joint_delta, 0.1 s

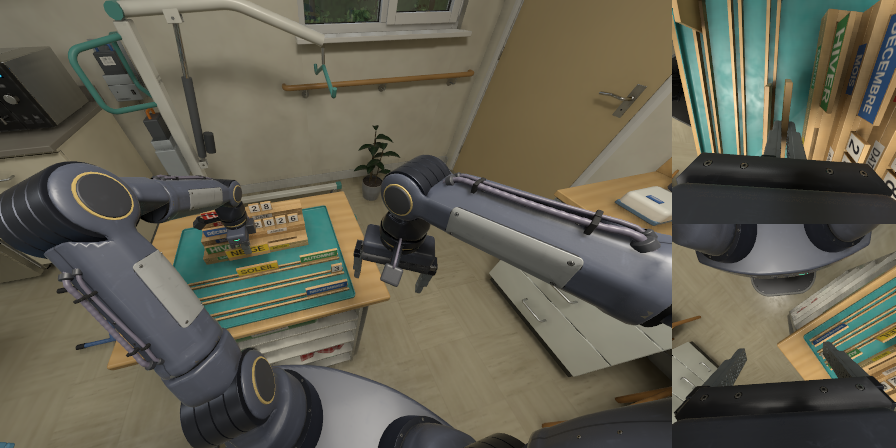R joints -29 16 23 100 -19 82 57, 309 -10 1025, 0 0 -100, 0 100 0, 110. L joints 33 20 9 99 -26 56 -70, 408 416 846, -1 0 -100, 86 51 0, 7. Torso joints 418. Base. Camera 49 23 1433, 66 19 -72, 27 -96 0

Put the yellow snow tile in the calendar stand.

L463565528427475531561493 B500500500
